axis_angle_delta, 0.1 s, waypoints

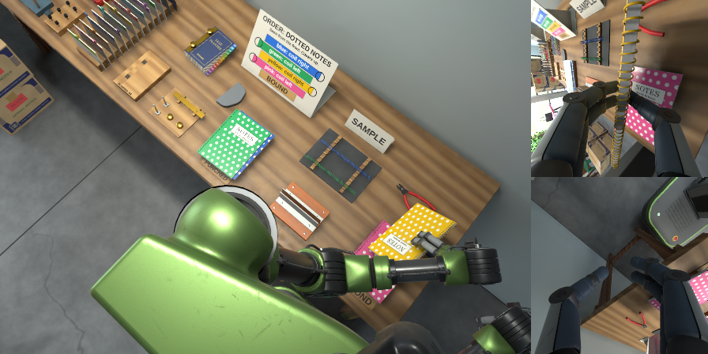R 430 -323 136, 2 6 -100, -76 65 2, 30, tips 0 -24 146, 12 23 147, -12 23 147. L 472 -61 156, 17 70 -70, -4 -70 -71, 2, tips 0 12 145, 12 -7 145, -12 -7 146. Base. Camera 21 87 1336, 26 23 -94, 65 -76 -1

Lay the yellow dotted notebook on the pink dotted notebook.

right position: -4.3 -5.6 1.6; rotation: -0.15 0.14 -0.98 6.3; gripper: 3.0; thumb: 0.0 0.0 0.0; index: 0.0 -0.1 0.0; middle: 0.0 0.0 0.0
left position: -2.6 -3.0 -1.8; rotation: 0.67 0.43 0.61 9.8; gripper: 0.0; thumb: 0.0 -2.0 -1.0; index: 0.0 1.8 -1.0; middle: 0.0 1.6 -0.8
base: 0.0 0.0 0.0
